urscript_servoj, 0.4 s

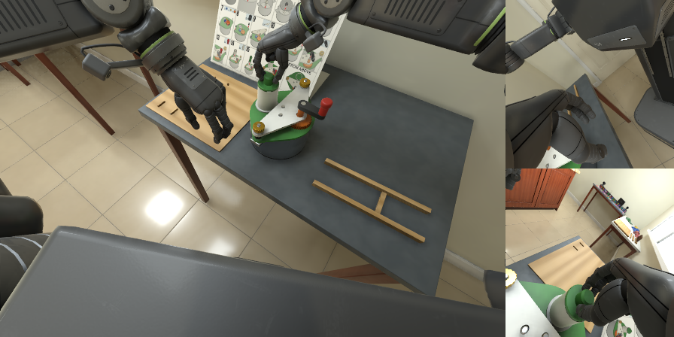R joints 105 21 -100 84 115 -51 -16, 541 47 182, -1 2 -100, 28 96 1, 18, tips 13 25 104, 20 55 105, 4 55 104, -9 36 47, -18 35 43. L joints 109 62 -95 125 132 -70 -51, 345 137 202, 0 -1 -100, 34 94 -1, 40, tips 12 -13 105, 20 -65 106, 5 -66 105, -8 -34 55, -18 -33 50. Torso joints 684. Base. Head 10 60. Camera 120 13 487, 49 9 -87, 17 -98 0
servoj([1.8271, 0.3694, -1.7377, 1.4597, 2.0048, -0.8884, -0.2854]) # right
rq_move(199) # right
set_thumb([0.013, 0.025, 0.104]) # right
set_index([0.020, 0.055, 0.105]) # right
set_middle([0.004, 0.055, 0.104]) # right
set_ring([-0.009, 0.036, 0.047]) # right
set_little([-0.018, 0.035, 0.043]) # right
servoj([1.9038, 1.0904, -1.6505, 2.1825, 2.3117, -1.2198, -0.8932]) # left
rq_move(130) # left
set_thumb([0.012, -0.013, 0.105]) # left
set_index([0.020, -0.065, 0.106]) # left
set_middle([0.005, -0.066, 0.105]) # left
set_ring([-0.008, -0.034, 0.055]) # left
set_little([-0.018, -0.033, 0.050]) # left
set_torso([0.684])
set_base([0.000, 0.000, 0.0000])
set_head([0.1758, 1.0474])

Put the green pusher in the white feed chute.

servoj([1.8328, 0.3705, -1.7529, 1.4592, 2.0227, -0.8749, -0.2957]) # right
rq_move(245) # right
set_thumb([0.014, 0.030, 0.103]) # right
set_index([0.020, 0.052, 0.105]) # right
set_middle([0.004, 0.053, 0.104]) # right
set_ring([-0.009, 0.037, 0.047]) # right
rq_move(129) # left
set_little([-0.017, -0.033, 0.049]) # left
set_base([0.000, 0.000, -0.0001])
